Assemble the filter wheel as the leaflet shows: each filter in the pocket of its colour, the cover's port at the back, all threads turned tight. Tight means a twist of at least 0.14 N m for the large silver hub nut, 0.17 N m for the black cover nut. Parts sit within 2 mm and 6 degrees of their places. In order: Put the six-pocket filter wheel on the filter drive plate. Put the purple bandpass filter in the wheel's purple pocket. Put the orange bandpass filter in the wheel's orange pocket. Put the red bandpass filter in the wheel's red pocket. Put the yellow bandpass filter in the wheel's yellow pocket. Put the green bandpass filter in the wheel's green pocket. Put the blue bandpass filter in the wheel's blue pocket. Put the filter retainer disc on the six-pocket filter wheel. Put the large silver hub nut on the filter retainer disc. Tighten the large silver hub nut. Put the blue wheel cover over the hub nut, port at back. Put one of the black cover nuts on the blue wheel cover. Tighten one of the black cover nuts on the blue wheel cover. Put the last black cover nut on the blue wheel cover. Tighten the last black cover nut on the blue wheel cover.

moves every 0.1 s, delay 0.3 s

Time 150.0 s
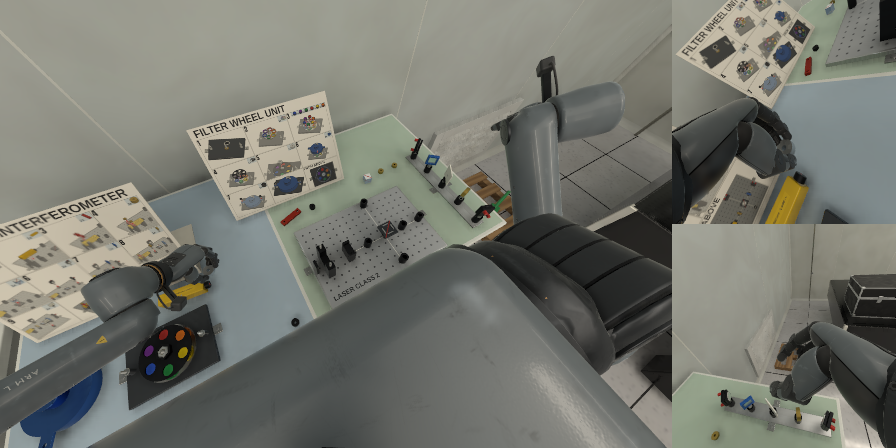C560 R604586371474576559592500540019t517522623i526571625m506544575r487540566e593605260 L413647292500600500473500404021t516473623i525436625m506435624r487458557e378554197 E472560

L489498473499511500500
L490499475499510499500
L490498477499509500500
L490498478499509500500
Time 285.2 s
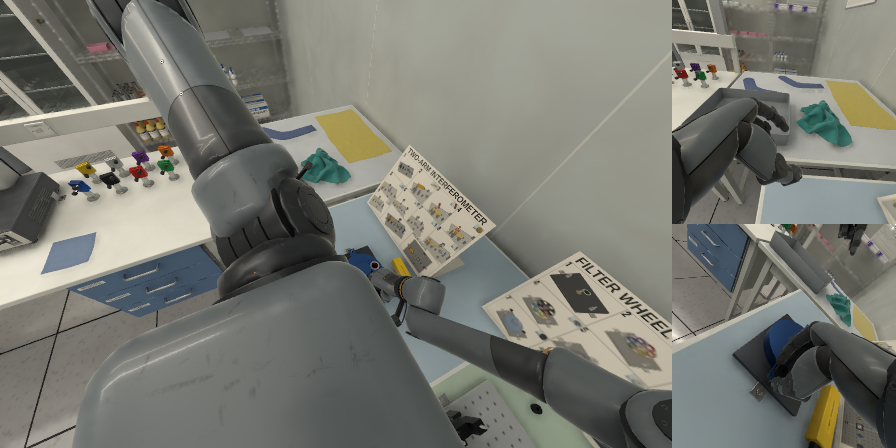C553 R534674314500600500440500580018t517529623i525564624m506564624r487540567e580568235 L472633395546577545570500428037t517491624i527417625m506456575r487460566e446516336 E566553

R501500499500503500500t500503499m500498499
R501500500500504500500t502514496i499492497m500492497r500500498
R500500500500512500500t503522492i499488495m500487494r500500497
R499500500499526500500t503519493i499489496m500489495
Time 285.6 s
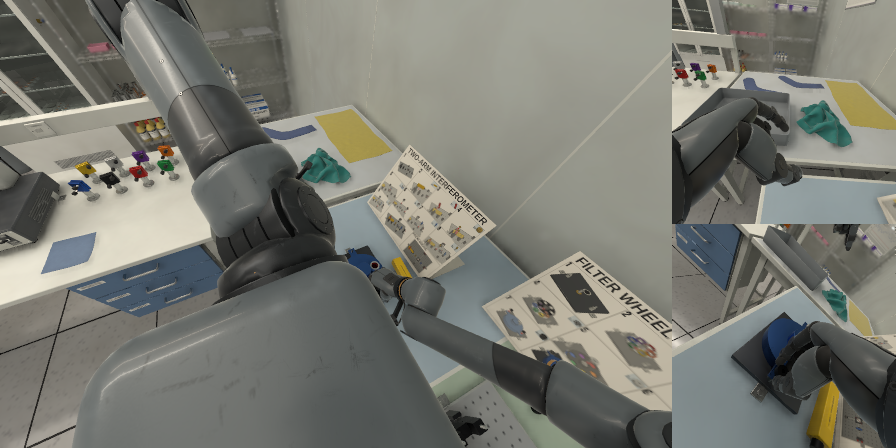C553 R534674314500600500444500583016t517531623i525563625m506564625r487540567e582572232 L472633395546577545570500428037t517491624i527417625m506456575r487460566e446516337 E566553

R500500500500537500500t502519494m500490496r500500497
R500500500500543499500t502520493i499489497r500500497e474554467
R501500501500546499500t502521492m500489496
R501500501500546499500t502519493m500489496r500500497e462535491
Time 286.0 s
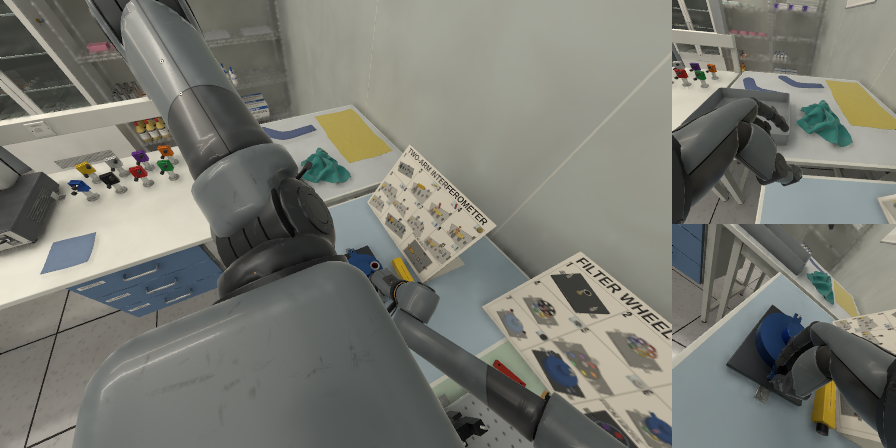C553 R534674315499600499476500597012t517533623i525561624m506561624r487540564e579590219 L472633395546577545570500428037t517491624i527417625m506456575r487460566e446516336 E566553

R501500501500547499500t502517494i499489496m500491496e463523503
R502500501500547499500t501515495i499490497r500500497
R502500501500540499500t501514495i499492497m500493497r500501497e467508516
R501500500500523500500t501513496i499493498m500494498
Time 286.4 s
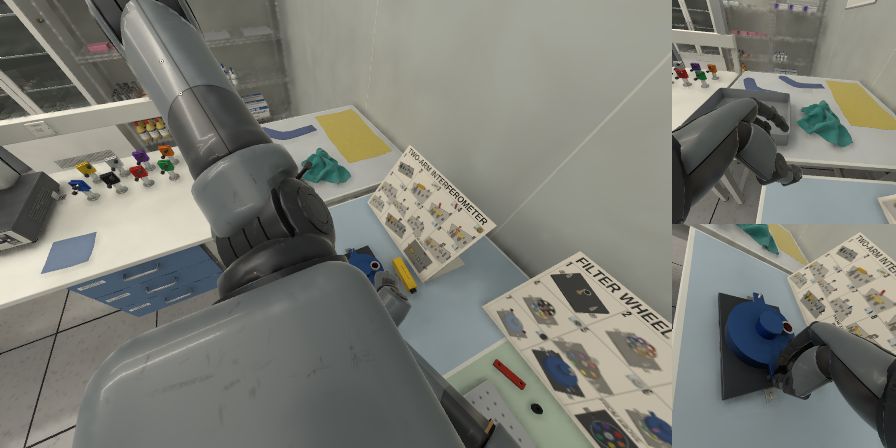C553 R534674315500600500544500590012t517533623i525561625m506561624r487540560e565606214 L472633395546577545570500428037t517491624i527417625m506456575r487460566e447516337 E566553

Rm500495498
Rr500501499
hold
R501500500499500499500t500509498i500496499m500496499
